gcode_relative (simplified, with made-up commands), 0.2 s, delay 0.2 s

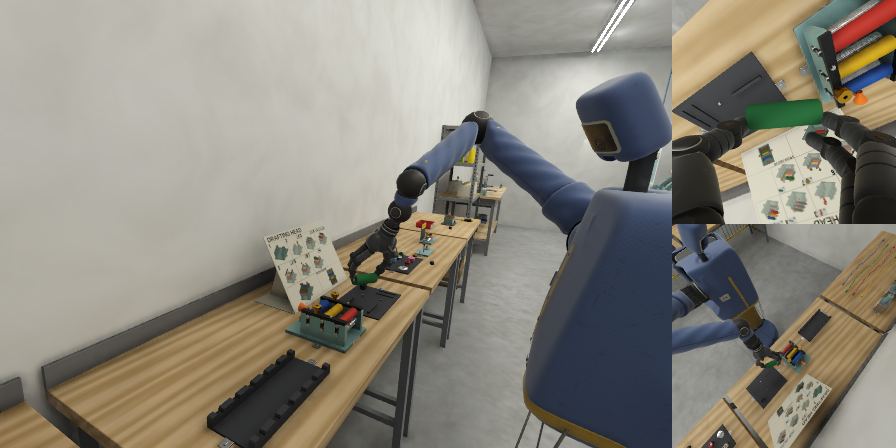R 717 -83 1034, 43 -1 -90, 41 90 19, 82, tips 0 -56 177, 15 56 178, -15 41 177. Base. Camera 124 909 1455, 58 -79 -21, -80 -60 5

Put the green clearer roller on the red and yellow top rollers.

G91 G1 X-5.1 Y52.3 Z-2.6 A-2.5 B-3.3 C8.0 S66.7
